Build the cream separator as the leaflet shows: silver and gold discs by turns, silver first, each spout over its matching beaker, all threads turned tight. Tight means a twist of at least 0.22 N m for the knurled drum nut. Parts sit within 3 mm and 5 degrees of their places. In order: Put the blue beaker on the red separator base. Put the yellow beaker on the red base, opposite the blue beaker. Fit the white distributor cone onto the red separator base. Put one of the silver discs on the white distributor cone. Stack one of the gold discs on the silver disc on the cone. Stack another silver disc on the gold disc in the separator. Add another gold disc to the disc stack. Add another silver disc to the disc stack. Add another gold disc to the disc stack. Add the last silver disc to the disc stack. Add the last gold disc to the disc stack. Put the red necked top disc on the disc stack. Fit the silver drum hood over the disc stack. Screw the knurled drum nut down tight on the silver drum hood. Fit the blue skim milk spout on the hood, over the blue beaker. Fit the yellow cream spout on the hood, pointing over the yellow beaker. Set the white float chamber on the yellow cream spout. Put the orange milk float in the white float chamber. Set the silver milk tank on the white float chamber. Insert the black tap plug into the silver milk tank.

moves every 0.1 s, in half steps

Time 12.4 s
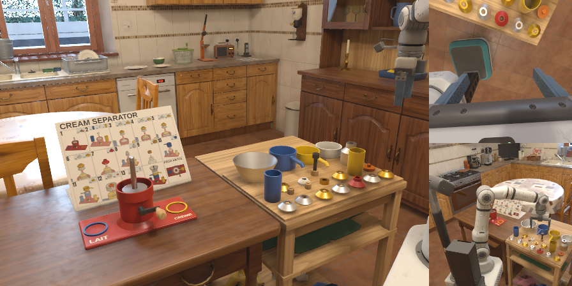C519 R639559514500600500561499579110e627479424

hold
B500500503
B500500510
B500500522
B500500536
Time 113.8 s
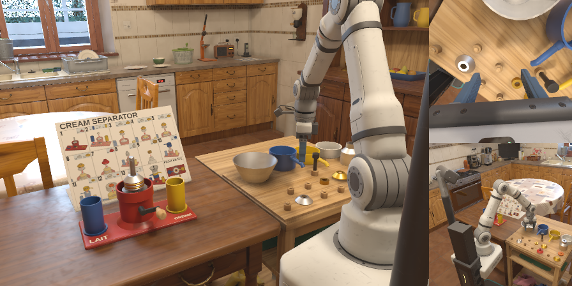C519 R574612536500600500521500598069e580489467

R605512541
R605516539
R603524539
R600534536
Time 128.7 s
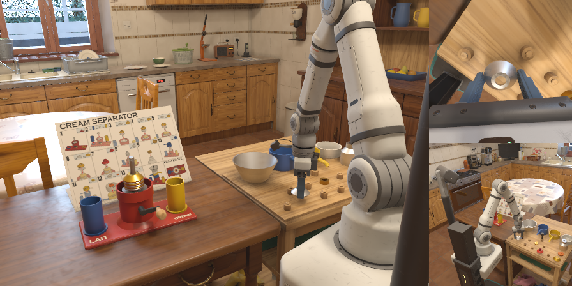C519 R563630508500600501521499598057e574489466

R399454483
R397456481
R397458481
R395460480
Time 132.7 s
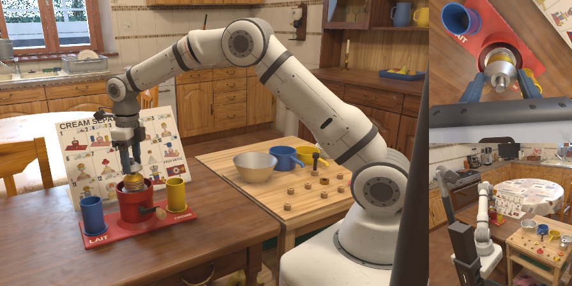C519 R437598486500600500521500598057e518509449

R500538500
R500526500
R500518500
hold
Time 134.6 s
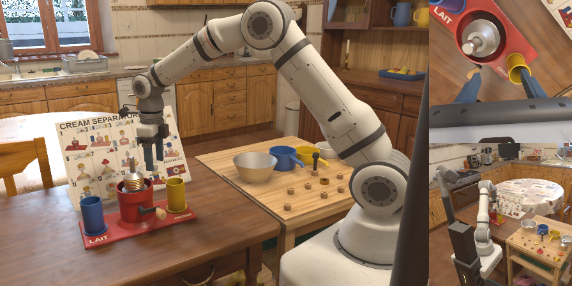C519 R456597491499600500521500598068e530499449

R609516532
R611516533
R611514533
R609514532
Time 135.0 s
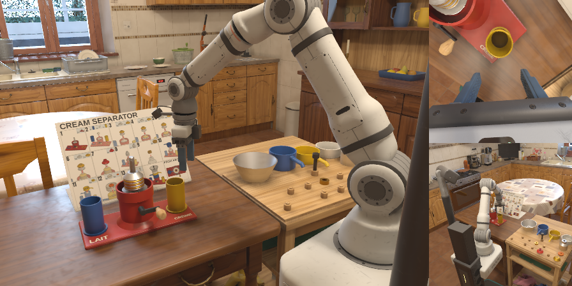C519 R479601498499600500521500598068e542492450

R609514532
R609516533
R609516533
R607514532
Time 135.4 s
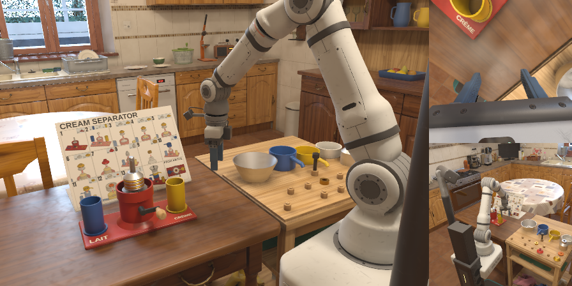C519 R501604505499600500521500598068e553488451

R607514532
R609514533
R609516533
R609514533
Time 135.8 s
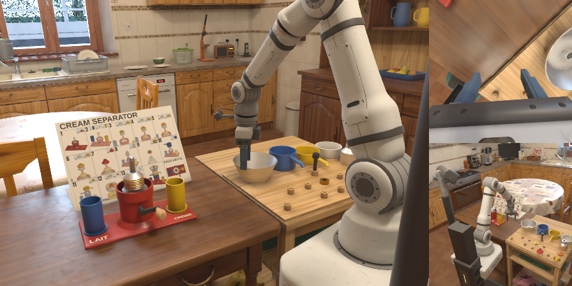C519 R524607511499600500521500598068e562486453

R609514532500502500500
R609514533
R609516533
R607516534
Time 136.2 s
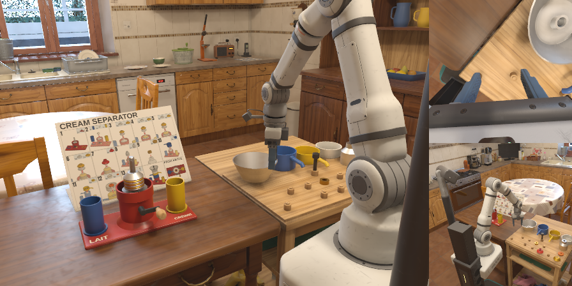C519 R543610517499600500522500598068e570485456

R607516532
R609516533
R609516533
R609514533
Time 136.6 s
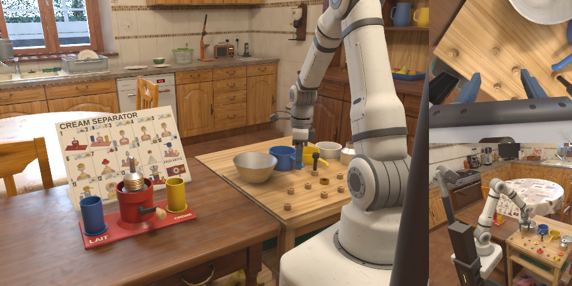C519 R569614525499600500522500598068e578486461

R607514534
R608516536
R608516536
R609516533
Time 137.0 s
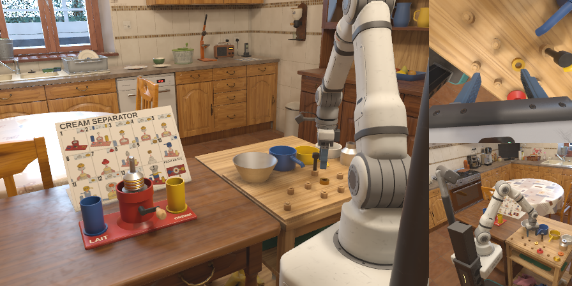C519 R588616531499600500522500598068e587490468

R609514533
R610514535
R608516536
R607516534
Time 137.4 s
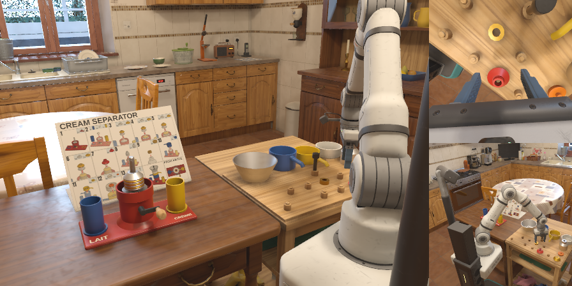C519 R614620538499600500522500598068e598495474

R609514533
R609514533
R609516533
R605516533
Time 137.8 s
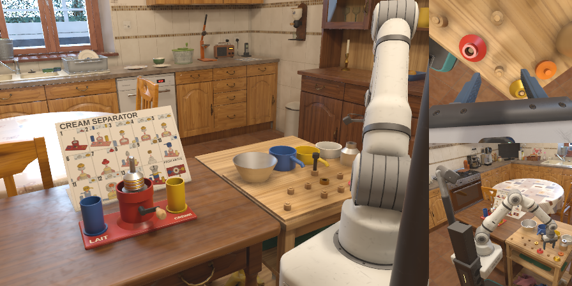C519 R636623545499600500522500598068e610502481

R598514530
R580516525
R552524516
R525522507
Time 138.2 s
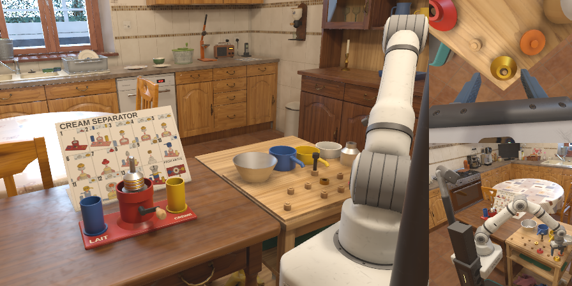C519 R653627550500600500522500598068e619510485

R507512502
hold
R500500500
hold
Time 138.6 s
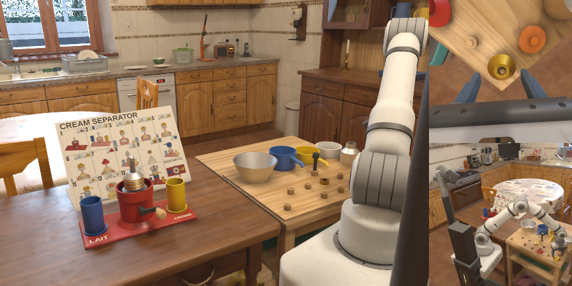C519 R654629550500600500522500598068e620511486

R501512502
R499534502
R499548504
R501544502
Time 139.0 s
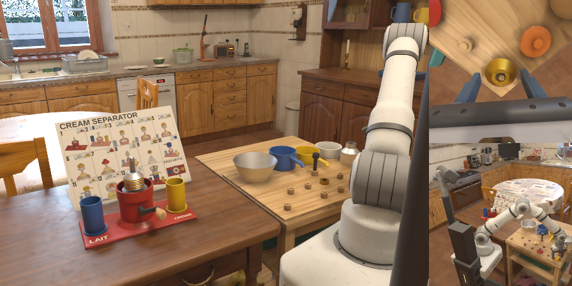C519 R654636551500600500522500598068e621514488

R500528500
hold
hold
hold
R500500500500500500492
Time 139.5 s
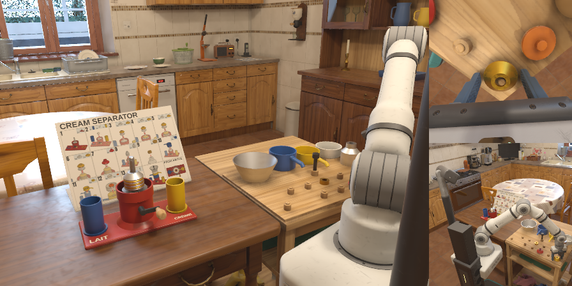C519 R654638551500600500522500598068e621516490

hold
hold
R500500500500500500492
hold
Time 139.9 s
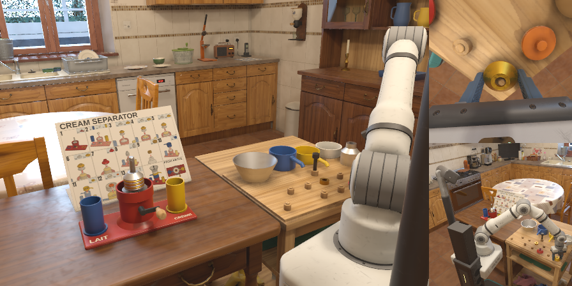C519 R654638551500600500522500598057e621516490

R500500500500500500492
hold
hold
R496474499
R486448496
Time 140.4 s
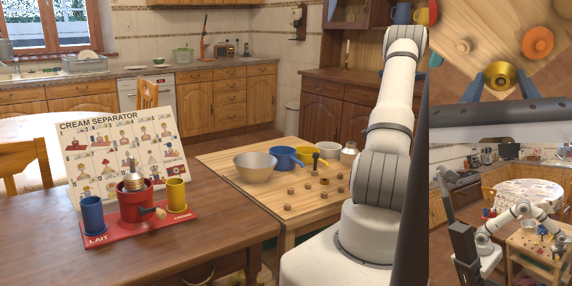C519 R653635551500600500522500598056e621515489

R452442485
R416458474
R393470468
R391474467
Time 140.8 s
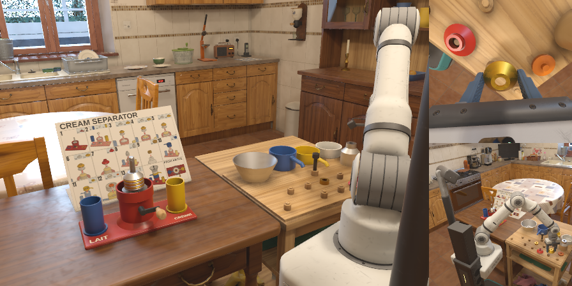C519 R636627545501600500522499598056e612505483

R393476466
R391478467
R391478467
R391478467
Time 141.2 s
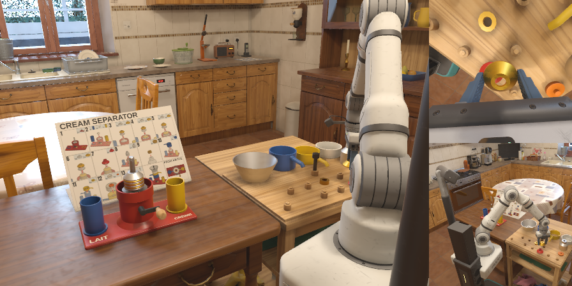C519 R614622539500600500522500598056e600496477

R391476467
R391476467
R393476466
R393478466
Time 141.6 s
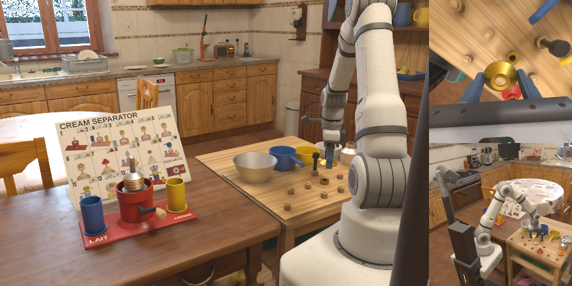C519 R594618533500600500522499598056e588490469

R391478467
R391476467
R391476467
R393476466
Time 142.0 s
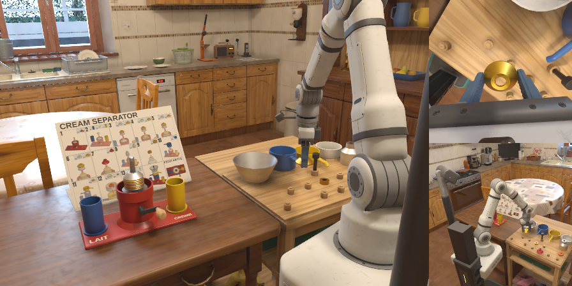C519 R569612525500600500522499598056e579487462

R391478468
R391476468
R391476468
R391476467
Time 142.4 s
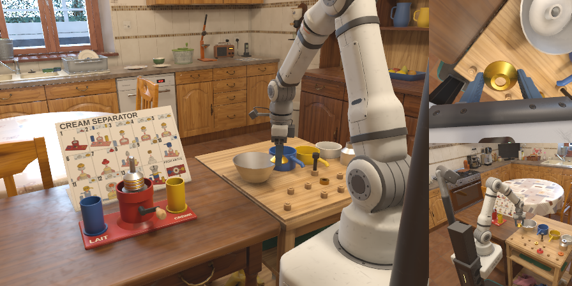C519 R546608518500600500522499598056e571485455

R391476468
R391476468
R391476468
R389478469
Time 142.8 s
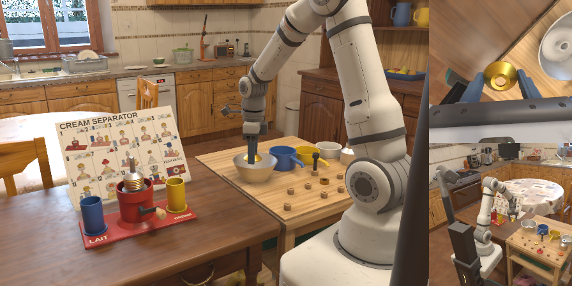C519 R524603512500600501522499598056e564484451

R389478469
R391476468
R391476467
R391476467
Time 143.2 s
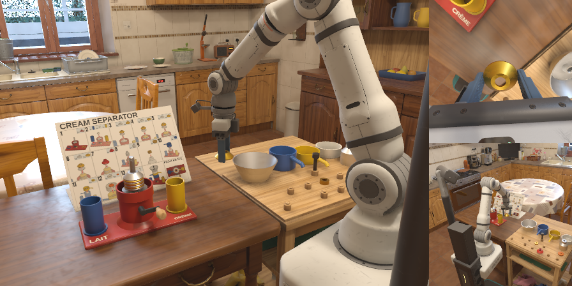C519 R501598505500600500522500598056e556486449

R391478468
R391476468
R391476467
R391476467
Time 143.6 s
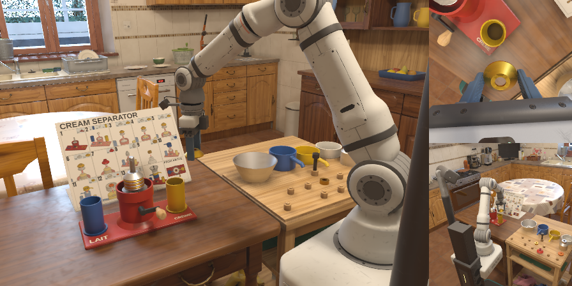C519 R478593498500600500522500598056e546490449

R391476468
R391476468
R391478467
R393478466
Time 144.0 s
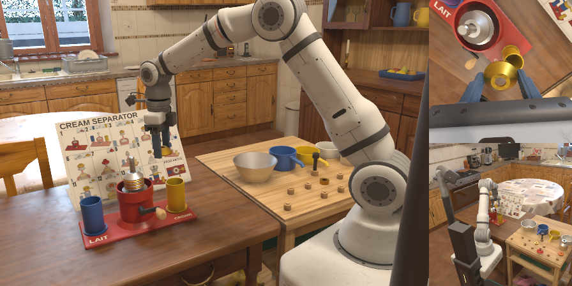C519 R456589491500600500522500598056e534496448

R398478469
R409482472
R432494480
R457506487
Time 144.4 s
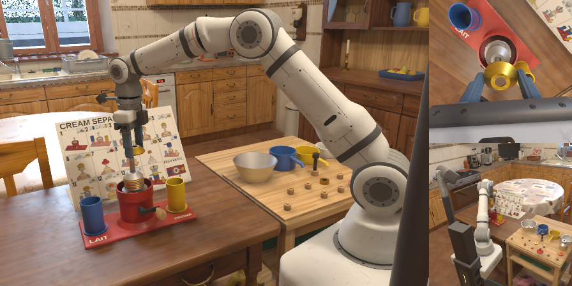C519 R439586486500600500522500597056e522504448

R480508495
R493504498
hold
hold
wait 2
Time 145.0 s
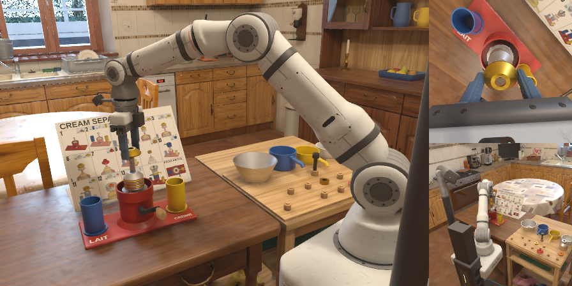C519 R437587486499600500522500598056e520506448

R501506498
R501514496
R499520496
R500520500
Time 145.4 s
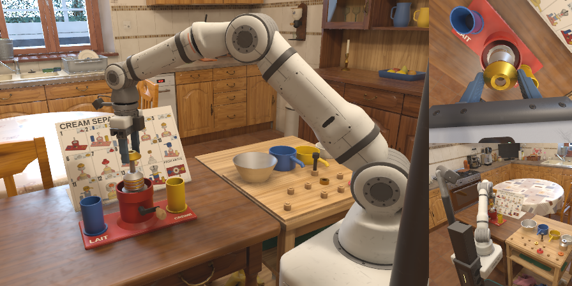C519 R437590485499600500522500598056e520506448

R500518500
R500516500
R500516500
R500518500
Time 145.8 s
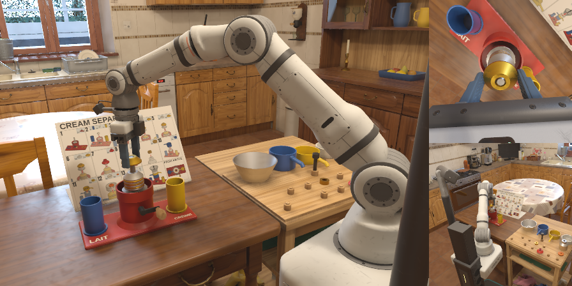C519 R437594485499600500522500598056e519507448

R502526499
R502534499
R500536500
R498532501
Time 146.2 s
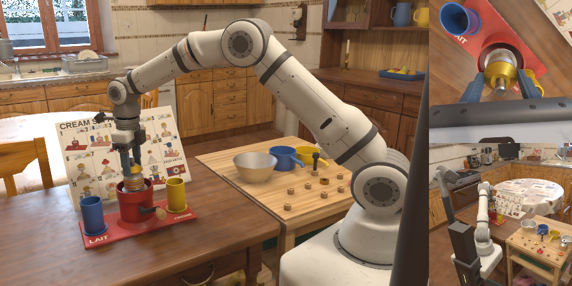C519 R437600485499600500522500598056e517509449

R500524500
R502514499
R502506499
hold
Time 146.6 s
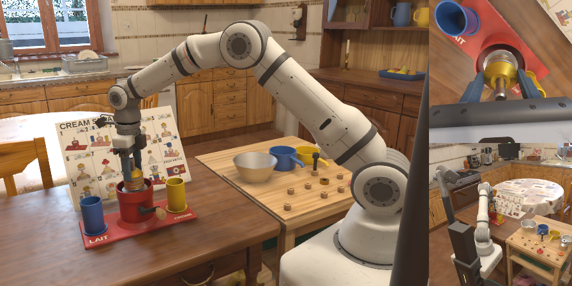C519 R437603485499600500522500598056e517510449

hold
R500500500499500498511
hold
R500500500500500500500
hold
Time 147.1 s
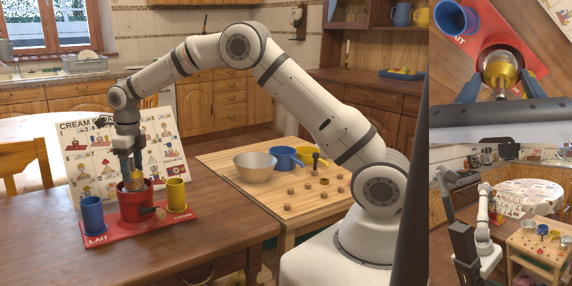C519 R437603486500600500522500598067e516510449

R502494499
R507476502
R520460505
R554468514
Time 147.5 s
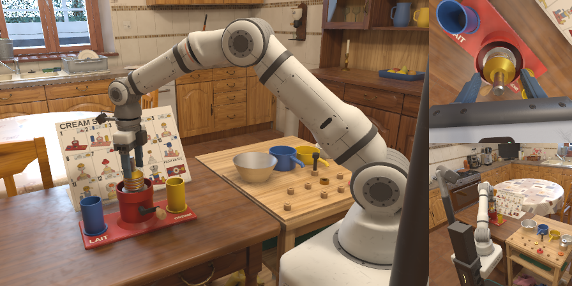C519 R439599486500600500522500598067e519508449

R588492523500502500500
R608510528
R612514529500502500492
R610514527
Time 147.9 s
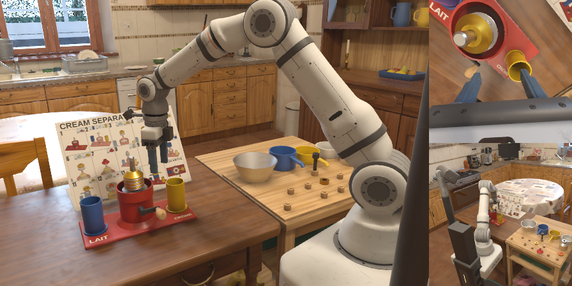C519 R459599491499600500523500597067e531498449

R610514529
R610516529499502498500
R610516529499502498492
R610516527
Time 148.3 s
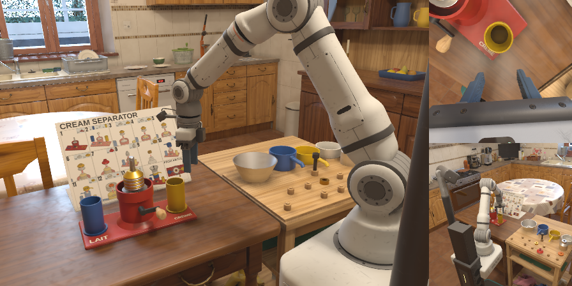C519 R481603497499600500524500597051e543491450

R610516527499500498492
R610516527499502498500
R608514530502502499497
R610514529502502499500
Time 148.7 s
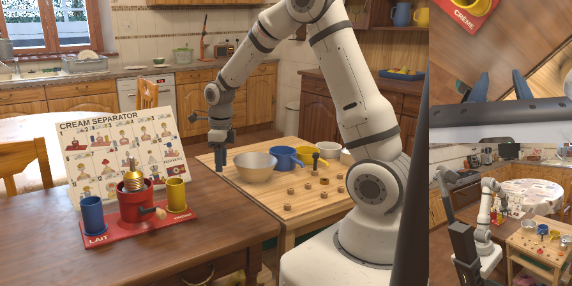C519 R504606503499600500525500597040e554487451

R610514529
R608516528499502498500
R608516528
R608516528
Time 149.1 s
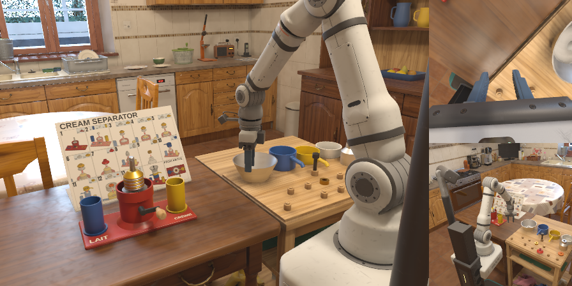C519 R524609508500600500526500597040e563485452

R608514530
R610514529500502500500
R610516529
R610516529501502498500
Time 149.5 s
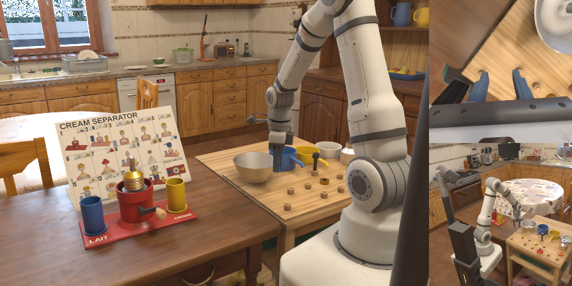C519 R549612514499600500527501596040e571485455

R608516530501502498500
R608516530
R608516530
R608514530499502498500
